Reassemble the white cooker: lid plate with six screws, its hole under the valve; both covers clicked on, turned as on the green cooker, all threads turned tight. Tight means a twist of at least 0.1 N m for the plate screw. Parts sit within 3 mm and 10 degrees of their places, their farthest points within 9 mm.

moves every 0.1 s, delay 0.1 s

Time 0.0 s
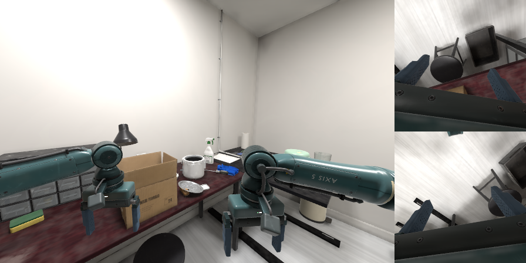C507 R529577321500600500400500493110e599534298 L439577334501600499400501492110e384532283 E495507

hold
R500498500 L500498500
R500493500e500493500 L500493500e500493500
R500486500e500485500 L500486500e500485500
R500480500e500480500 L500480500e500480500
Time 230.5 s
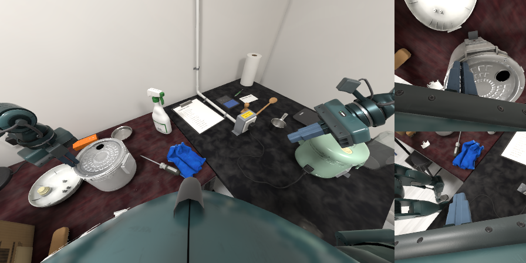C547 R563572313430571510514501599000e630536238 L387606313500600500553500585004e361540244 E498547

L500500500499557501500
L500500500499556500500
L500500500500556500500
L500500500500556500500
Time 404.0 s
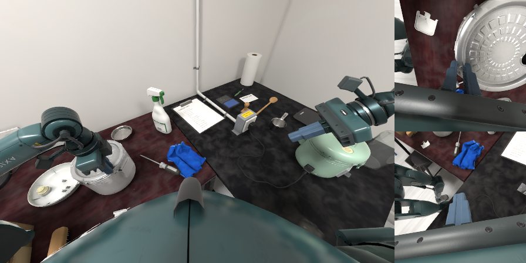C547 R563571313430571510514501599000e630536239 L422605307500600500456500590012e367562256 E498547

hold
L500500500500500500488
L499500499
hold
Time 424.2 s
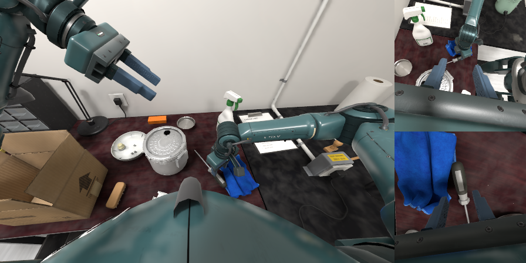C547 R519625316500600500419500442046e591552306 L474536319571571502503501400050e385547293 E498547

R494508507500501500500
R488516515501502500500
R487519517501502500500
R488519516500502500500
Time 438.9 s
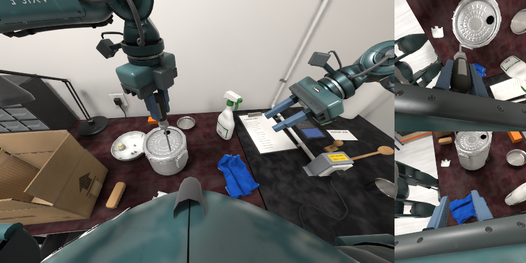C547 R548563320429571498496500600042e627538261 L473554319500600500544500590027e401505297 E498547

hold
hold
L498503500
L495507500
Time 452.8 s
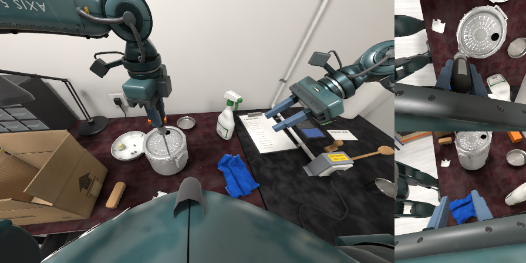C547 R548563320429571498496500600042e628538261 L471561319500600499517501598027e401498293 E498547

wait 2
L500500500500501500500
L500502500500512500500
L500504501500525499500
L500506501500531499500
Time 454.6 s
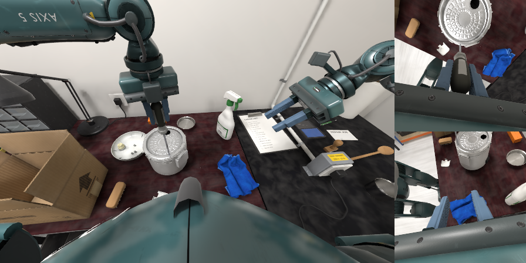C547 R548563320429571498496500600042e627538261 L471561320499600498595501530027e400506297 E498547

L501507501500533499500
L501507501500533498500
L501507501500533498500
L502507501500533499500
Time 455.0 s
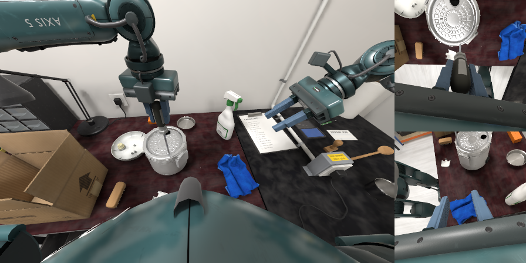C547 R548563320429571498496500600042e627538261 L471561320499600498598500481027e400509299 E498547

L502507500500532499500
L502506500500532498500
L501507500500533498500
L501507500500533499500
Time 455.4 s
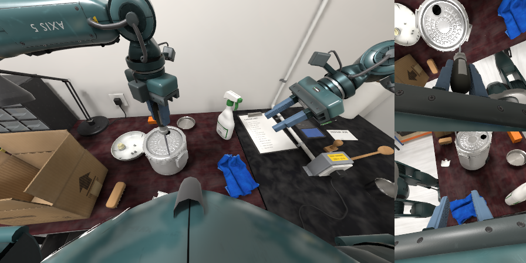C547 R548563320429571498496500600042e628538261 L472561320499600499578500438027e400512300 E498547

L501507499499533499500
L501507499499533499500
L501507499499533499500
L501507499499533499500
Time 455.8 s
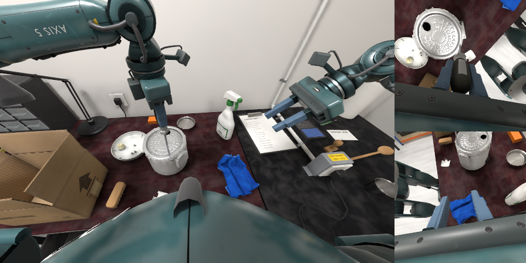C547 R548563320429571498496500600042e627538261 L472561320499600499540500408027e400515301 E498547

L500507499499532499500
L500507500499521499500
L500507500
L500507500500502499500
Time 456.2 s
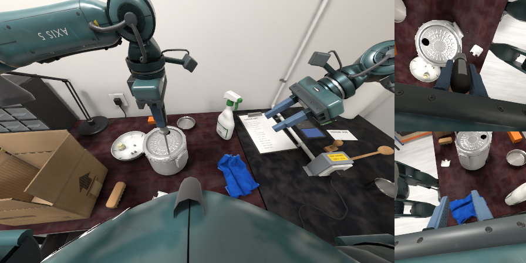C547 R548563320429571498496500600042e627538261 L472561320500600499505499400027e400517302 E498547

hold
L500500501500500500500
L500502501
L500504500500500499500
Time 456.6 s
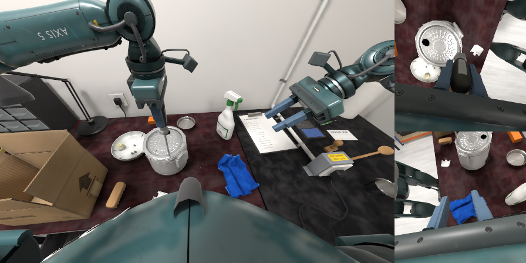C547 R548563320429571498496500600042e628538260 L472561319500600499504499400027e400517302 E498547

L499503499
L498502499
L496502499
L495502499
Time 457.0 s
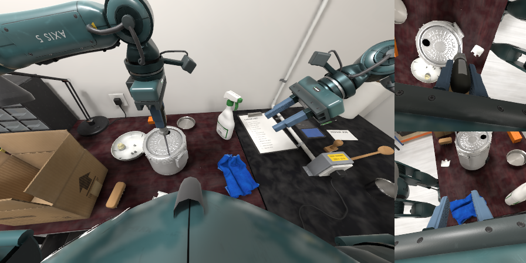C547 R548563320429571498496500600042e627538261 L472561319501600500504500400027e399518302 E498547

hold
hold
L499499500
L498496500498498502500
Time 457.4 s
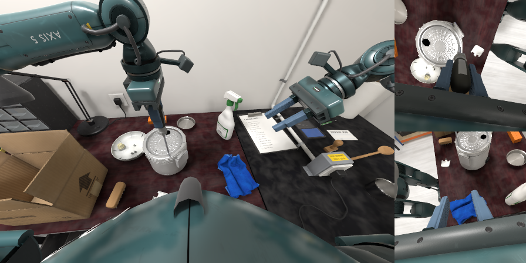C547 R548563320429571498496500600042e627538261 L471561319502600500504500400027e398518301 E498547

L499495500499481501500
L500497500500462500500
L500498500500453500500
L500498500500451500500e500488496
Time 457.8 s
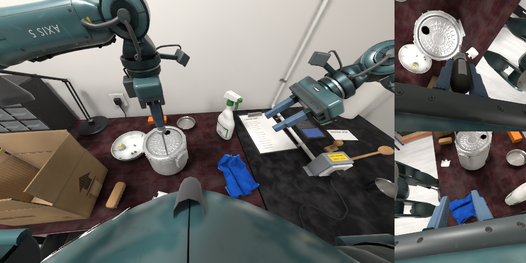C547 R548563320429571498496500600042e627538261 L470560319500600498540498408027e399516301 E498547

L500499500500451500500
L500499500500451500500
L500499500500451501500
L500498500500451501500
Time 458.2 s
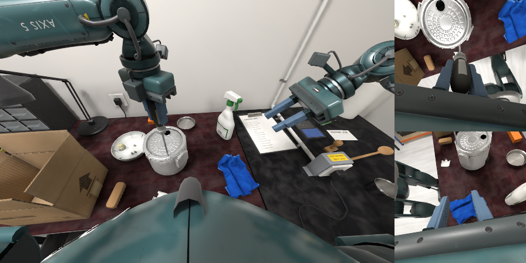C547 R548563320429571498496500600042e628538261 L470560319501600498591499459027e398512299 E498547

L500499500500451500500e502488495
L500499500501450500500
L500499500500450500500
L500499500500451500500
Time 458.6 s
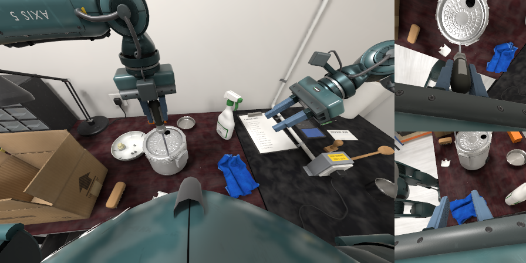C547 R548563320429571498496500600042e628538261 L470559319500600499595500532027e399507297 E498547

L500498500500451501500e503487495
L500498500500451501500
L500499500500450500500
L500499500500453500500
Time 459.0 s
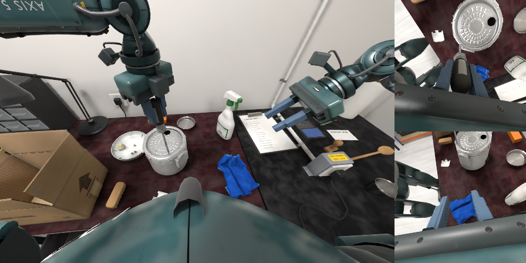C547 R548563320429571498496500600042e627538261 L470558319500600499548501588027e400502295 E498547

L503497499500470500500
L506496499501488500500
L505498499
hold
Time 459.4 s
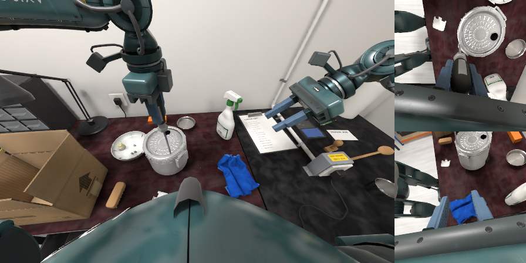C547 R548563320429571498496500600042e627538261 L472557319500600499513500599027e401499294 E498547

L500500500
L500499500500500499500
hold
L500500500
L497504500
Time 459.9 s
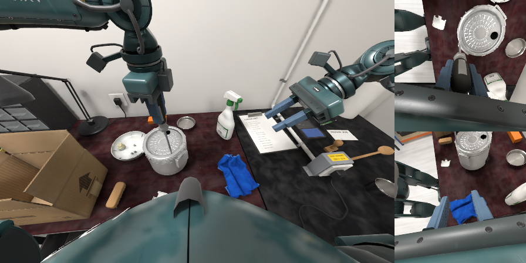C547 R548563320429571498496500600042e628538261 L472557319501600500513500599027e401499294 E498547

L493507501
L494505501
hold
hold
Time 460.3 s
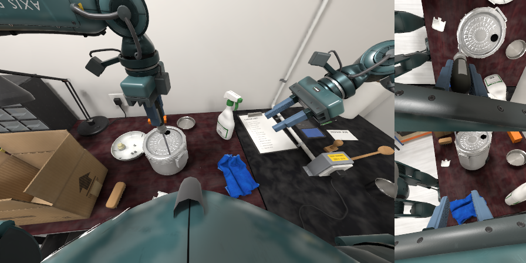C547 R548563320429571498496500600042e628538261 L470559319501600499513500599027e400500293 E498547

hold
L500501500
L500503500e501497499
L500505500
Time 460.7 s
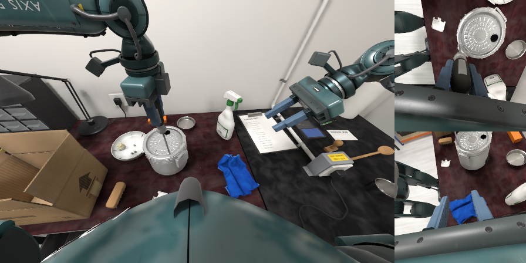C547 R548563320429571498496500600042e628538261 L470560319501600500513500599027e400500294 E498547

L500504500
L499504500
L500500500
hold
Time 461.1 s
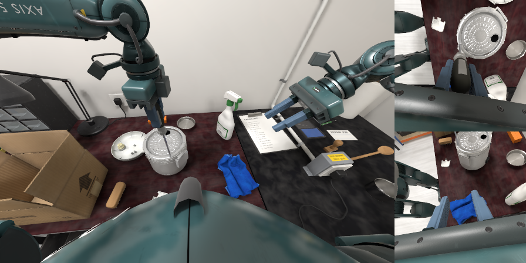C547 R548563320429571498496500600042e627538261 L470561319501600500513500599027e400500294 E498547

hold
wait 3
L499498500
L499496500
hold
